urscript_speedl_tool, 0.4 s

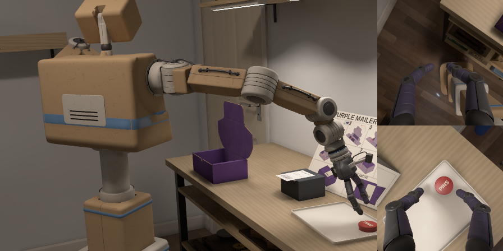R 477 545 1406, 36 91 -19, -51 2 -86, 68, tips 0 -43 146, 0 42 147. L -302 442 2131, 19 94 29, 83 0 -56, 24, tips 0 21 146, 0 -20 147. Base. Camera 1458, -1 19 98, 100 6 0

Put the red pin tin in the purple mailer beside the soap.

speedl(in_tool([0.025, 0.022, 0.017, -0.02, 0.15, -0.05]), a=5) # right
rq_move(117) # right
set_thumb([0.000, 0.000, 0.000]) # right
set_index([0.000, 0.000, 0.000]) # right
speedl(in_tool([0.000, 0.000, 0.000, 0.00, 0.00, 0.00]), a=5) # left
rq_move(207) # left
set_thumb([0.000, 0.000, 0.000]) # left
set_index([0.000, 0.000, 0.000]) # left
set_base([0.000, 0.000, 0.000])
